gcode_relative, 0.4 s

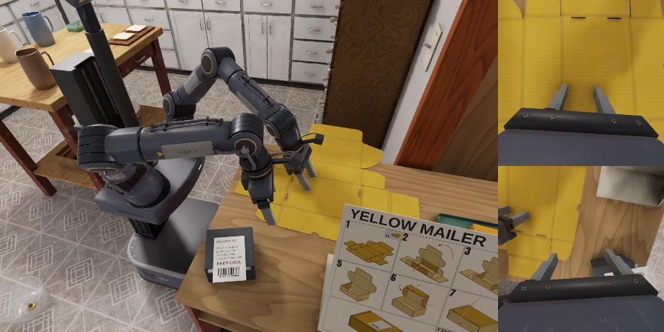R 567 -273 137, 22 5 -98, 22 -98 0, 92. L 644 -59 18, 46 -7 -89, -14 -99 0, 50. Base. Camera 668 -711 710, -23 68 -70, 96 28 -5

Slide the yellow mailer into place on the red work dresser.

T1 G91 G1 X25.6 Y39.1 Z-14.7 A1.1 B-2.6 C-0.1 S30.0
T2 G91 G1 X-33.7 Y36.1 Z-1.6 A-0.1 B0.0 C-6.6 S50.1
